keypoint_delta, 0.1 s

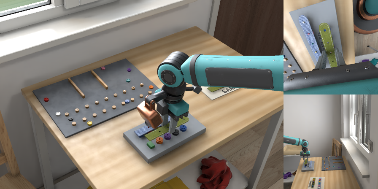R 124 848 864, 0 100 0, 59 0 -81, 28. Base. Camera 923, 3 64 77, 100 -4 0

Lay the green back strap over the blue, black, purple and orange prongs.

R502507498503500496497500503 B500500500
